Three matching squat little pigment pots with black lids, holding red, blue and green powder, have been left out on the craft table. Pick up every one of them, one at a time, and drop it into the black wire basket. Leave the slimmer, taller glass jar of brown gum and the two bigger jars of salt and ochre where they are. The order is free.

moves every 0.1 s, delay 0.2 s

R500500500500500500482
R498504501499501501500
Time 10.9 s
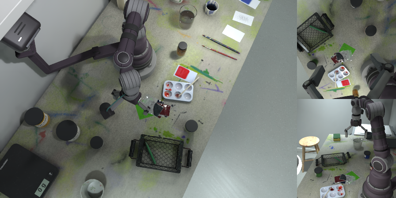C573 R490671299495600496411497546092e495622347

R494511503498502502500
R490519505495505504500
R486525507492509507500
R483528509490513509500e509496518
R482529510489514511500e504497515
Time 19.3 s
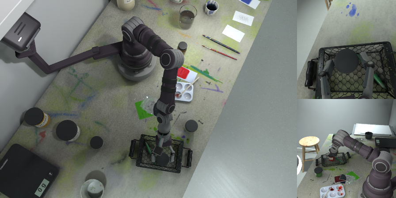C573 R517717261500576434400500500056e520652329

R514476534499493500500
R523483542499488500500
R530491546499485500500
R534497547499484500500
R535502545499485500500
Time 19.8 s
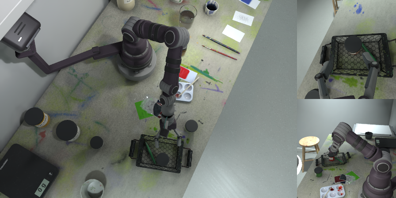C573 R521707273505575434400500492066e523640340

R535504542499485500500e503491523
R532507536500487500500e500494514
R528508529500489500500e499496507
R522508520500493499500e501500503
R516507512500496499500e502502501
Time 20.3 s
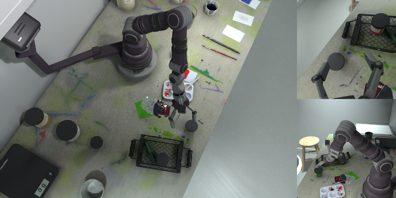C573 R537708294521574436405500468074e524634352

R509504506
hold
hold
hold
R501506496
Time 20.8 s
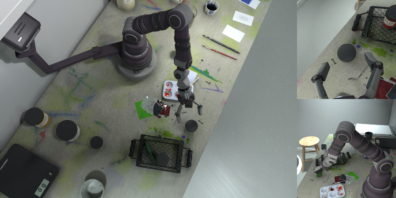C573 R543710299525573437407500463074e525635352

R503512491
R505516488
R505517487
R504515488
R503512491500500500463
R503508494
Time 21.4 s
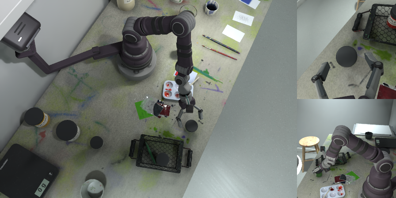C573 R544715295525573437407500463074e528640349

R502505497
hold
hold
hold
hold
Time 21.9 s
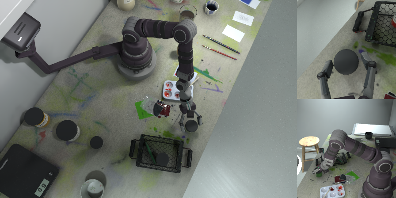C573 R545719292525573437407500463056e530644347

hold
hold
R500493499
R498486498500501500500
R494477493500506500500
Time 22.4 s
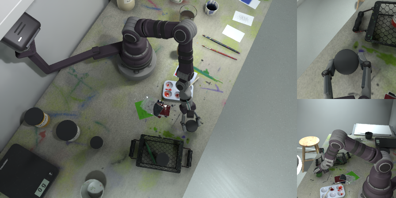C573 R545719292525573437407500463046e530644347

R490471488500511500500
R484470481500516500500
R479474475499519500500
R475480470499520500500
R473485468499520500500
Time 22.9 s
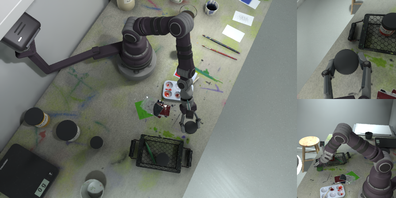C573 R542709288518574435403501474046e525637348

R473492469500520500500
R474497471500518500500
R479502477500513501500
R485504484500508501500
R493503492
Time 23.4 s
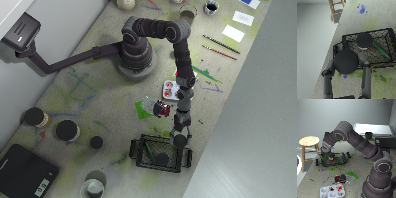C573 R530703274497574432400501505046e523638342

R497501497
hold
hold
hold
R501507500
R501514500
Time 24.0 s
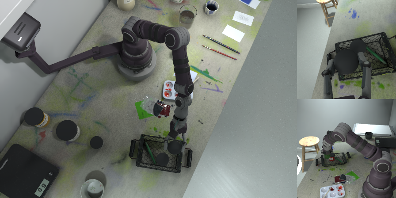C573 R526704270491573433401500512046e523641339

R500521500
R500523500
R500523500
R500521500
R500517501
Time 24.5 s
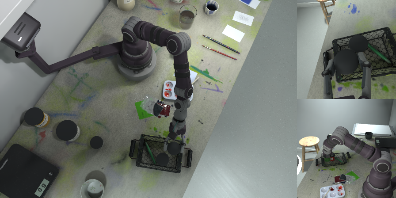C573 R526712270491573433401500512046e525645338

R500513501
R500508500
R500504500500500500510
hold
hold
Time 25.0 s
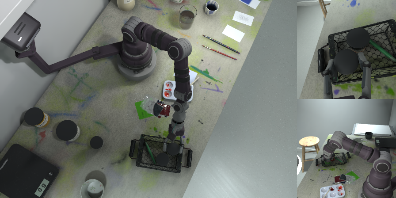C573 R526718270491573433401500512046e526650336

hold
hold
hold
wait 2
R500494504
R500486508
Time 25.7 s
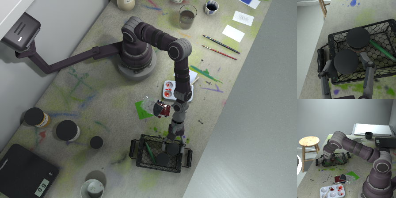C573 R526718270491573433401500512057e526650336

R495477515
R487472519500502500517
R470476518500507500500
R454484515500511500500
R443492511500514500500
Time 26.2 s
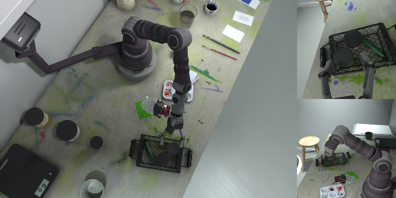C573 R524710276491573433401500514057e525643340

R439496509500516500500
R438498507501516500500
R438500507501516500500
R437501506501516500500
R438503505500516501500
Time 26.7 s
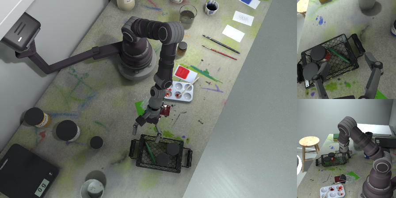C573 R498707280477574436406501535074e518635340

R439504504500515501500
R441505503500515501500
R448505502500513500500
R456506501501510500500
R468505500500506500500
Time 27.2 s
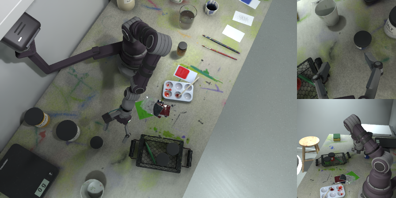C573 R471708282462574444417500556074e510636332

R477504499
R488503499
hold
hold
R500500501
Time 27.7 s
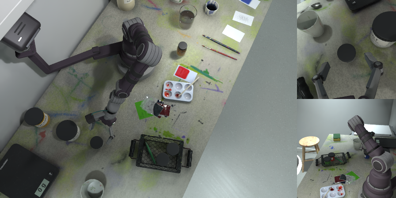C573 R459710282459574447421501562074e503640326

hold
hold
R497506496
R495511492
R493516490
R492517489
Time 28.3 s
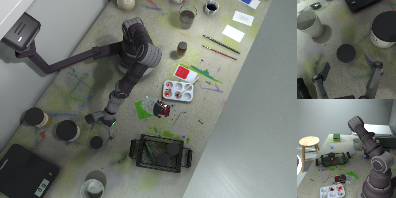C573 R458712281459574447421500562074e503640326

R493515490
R494512492500500500463
R496508495
hold
R499501499
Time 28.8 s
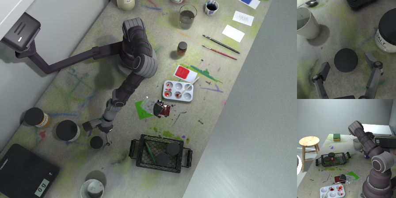C573 R455718277459574447421500562073e501648321

hold
hold
hold
hold
hold
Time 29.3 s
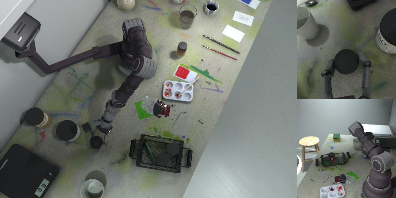C573 R455719276459574447421500562048e500649320

hold
R501494500
R504488500
R511480499500497500500
R520475498500493500500
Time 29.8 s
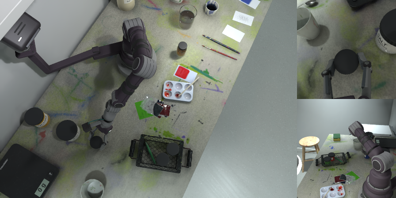C573 R455718276459574447421500562047e500648321

R533472497500488500500
R544473497500484500500
R551477496500482500500
R555482496500481500500
R558486496500480500500
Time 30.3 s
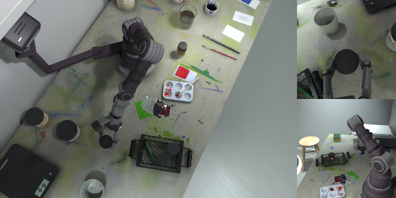C573 R468706276467574441413500549047e505638328

R559490496500480500500
R558494496500480500500
R556499496500481500500
R550503497500483499500
R542506497500487499500
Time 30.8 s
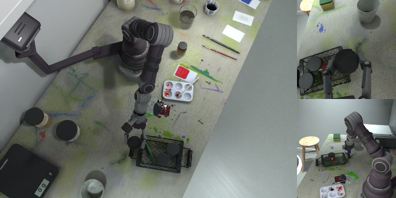C573 R494701274486574434402500520047e511633337

R530507498500492500500
R520507499500496500500
R511504500
R505502500
hold
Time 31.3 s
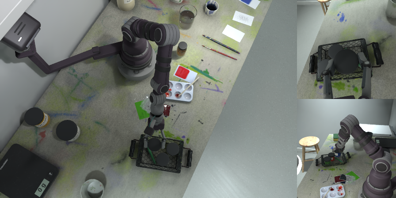C573 R509704273497574433400500505047e515635338

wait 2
R499506500
R499514500
R500521500
R500523500
R500523501
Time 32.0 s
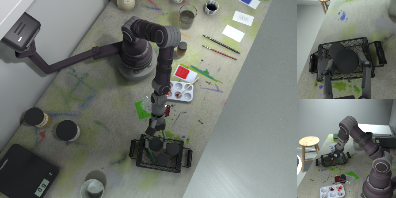C573 R510706273497574433400500505047e516636337

R500521501
R500517501
R500513500
R500508500
R500504500500500500510
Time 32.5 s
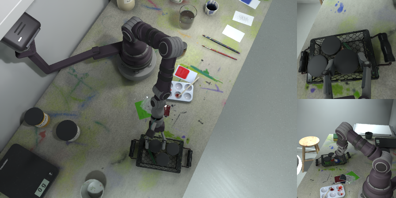C573 R510716273497574433400500505047e519643333

R500501500500500500509
hold
hold
hold
hold
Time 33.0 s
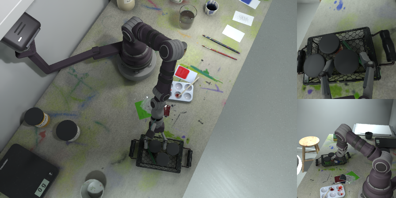C573 R510718273497574433400500505056e520645332

hold
hold
R500494504
R500486509
R501474516
R501464522500500500536
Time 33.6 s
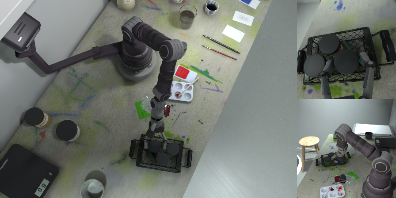C573 R510718273497574433400500505056e520644332

R502455526
R501452526
R501456523
R501462519
R501471514
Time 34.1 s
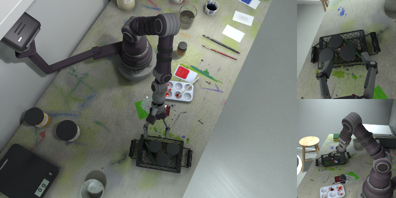C573 R510701283497574432400500505065e514629345

R500480509
R500489505
hold
hold
hold
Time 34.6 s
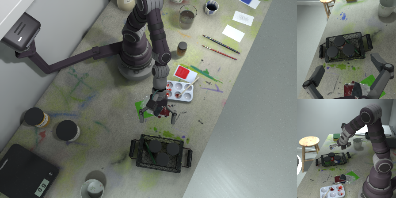C573 R511688289497574433400500505092e503621355

hold
hold
hold
hold
hold
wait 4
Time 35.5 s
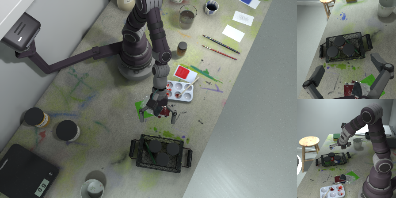C573 R511688289497574433400500505092e503621355

hold
hold
hold
hold
hold
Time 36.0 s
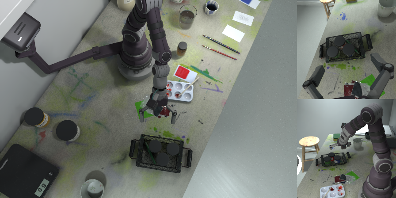C573 R511688289497574433400500505092e503621355

done
